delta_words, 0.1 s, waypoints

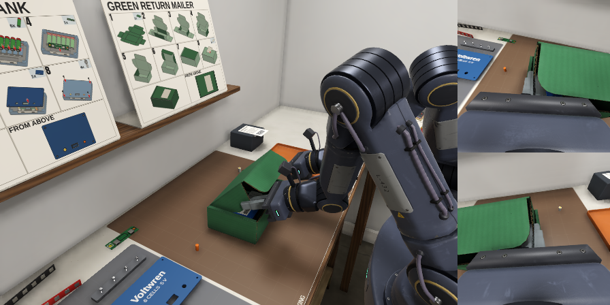R 142 477 837, -80 42 43, 50 5 87, 2. L 50 480 657, -82 42 39, 41 -5 91, 2. Base. Camera 593, 0 45 89, 100 0 0

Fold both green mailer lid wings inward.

R left 1 down 8 away 2 tipaway 1 tipleft 2 close 2 L left 1 down 5 away 1 tipaway 1 tipleft 2 close 2 B500500500
